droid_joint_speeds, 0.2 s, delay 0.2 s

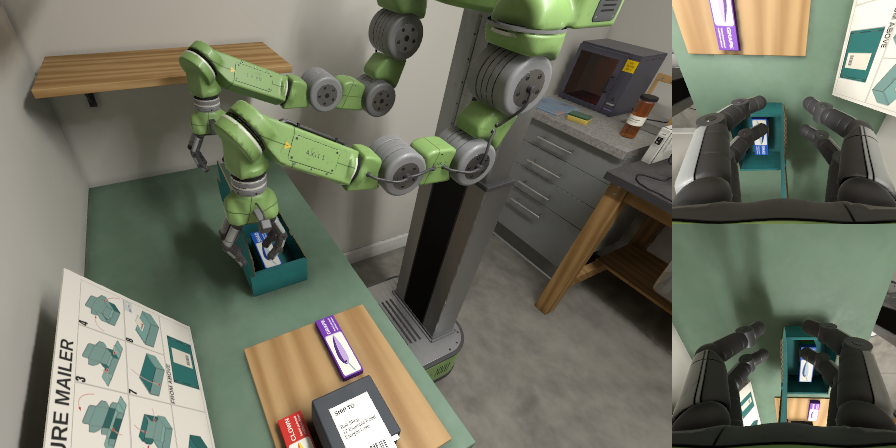R joints 1 17 72 25 122 145 -59, 606 -209 1047, 4 0 -100, -100 1 -4, 40, tips 18 -28 147, 18 28 147, -18 28 146, -18 -28 146. L joints -3 21 60 38 67 -156 -110, 610 166 1047, 4 0 -100, 100 -1 4, 40, tips 19 28 147, 18 -28 147, -18 -28 147, -18 28 147. Torso joints 750. Base. Camera 715 693 1550, -37 -68 -64, -89 44 4

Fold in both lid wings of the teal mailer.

[-0.14, 0.21, -0.47, 0.06, 0.14, -0.20, 0.29, 0.76, 0.000, 0.017, -0.008, 0.000, -0.027, -0.008, 0.000, -0.026, -0.007, 0.000, 0.032, -0.007, -0.17, 0.11, -0.16, -0.26, -0.47, 0.54, -0.25, 0.74, 0.000, -0.008, -0.002, 0.000, 0.013, -0.003, 0.000, 0.013, -0.003, 0.000, -0.013, -0.002, 0.002, 0.000, 0.000, 0.00]
